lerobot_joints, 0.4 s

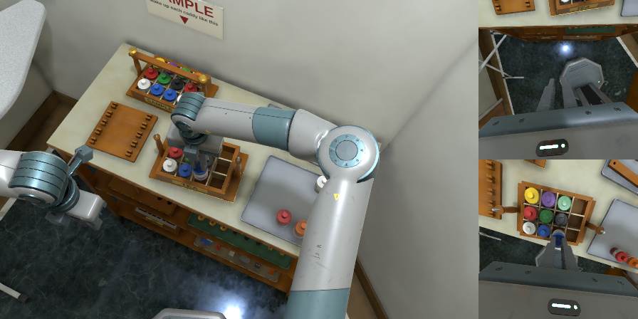R joints 107 17 -111 95 -75 74 -97, 604 -31 137, 0 -1 -100, -17 -98 1, 15. L joints 111 45 -87 137 -68 91 -100, 393 181 247, 0 0 -100, -23 -97 0, 17. Torso joints 659. Base. Camera 175 -137 1087, 43 0 -90, 7 -100 3
{"right_j1.pos": 107.0, "right_j2.pos": 16.6, "right_j3.pos": -110.9, "right_j4.pos": 94.9, "right_j5.pos": -74.6, "right_j6.pos": 73.6, "right_j7.pos": -97.0, "right_grip.pos": 11, "left_j1.pos": 110.6, "left_j2.pos": 44.6, "left_j3.pos": -87.3, "left_j4.pos": 137.4, "left_j5.pos": -67.7, "left_j6.pos": 90.8, "left_j7.pos": -99.7, "left_grip.pos": 13, "t1.pos": 659.1, "forward.pos": 0.0, "left.pos": 0.0, "turn_left.pos": 0.0}

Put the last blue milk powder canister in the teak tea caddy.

{"right_j1.pos": 106.7, "right_j2.pos": 16.5, "right_j3.pos": -110.9, "right_j4.pos": 94.8, "right_j5.pos": -75.0, "right_j6.pos": 73.2, "right_j7.pos": -96.8, "right_grip.pos": 0, "left_j1.pos": 110.5, "left_j2.pos": 44.6, "left_j3.pos": -87.2, "left_j4.pos": 137.4, "left_j5.pos": -67.7, "left_j6.pos": 90.8, "left_j7.pos": -99.8, "left_grip.pos": 13, "t1.pos": 659.2, "forward.pos": 0.0, "left.pos": 0.0, "turn_left.pos": 0.0}
